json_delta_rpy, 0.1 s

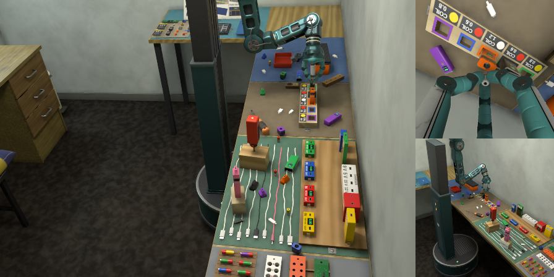R 365 -77 154, 4 -4 -100, 2 100 -4, 6, tips 0 -10 152, 10 6 152, -11 6 152. Base. Camera 313 -1774 1148, -21 77 -61, 98 18 -10

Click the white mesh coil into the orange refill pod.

{"arm": {"position": {"x": -0.1, "y": 0.0, "z": -2.4}, "rotation": {"roll": 0.0, "pitch": 0.0, "yaw": 0.3}, "grip": 0.00}}
